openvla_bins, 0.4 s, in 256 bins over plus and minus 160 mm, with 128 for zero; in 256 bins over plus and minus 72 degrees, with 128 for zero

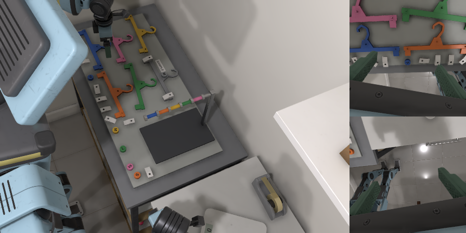R -35 342 1000, -13 43 90, 50 81 -31, 110. L -271 -293 1417, -7 50 86, 18 86 -49, 110. Base. Camera 2072, 8 -51 -86

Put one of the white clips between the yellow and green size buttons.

122 109 151 130 122 121 255 128 128 128 128 128 128 255 128 128 128
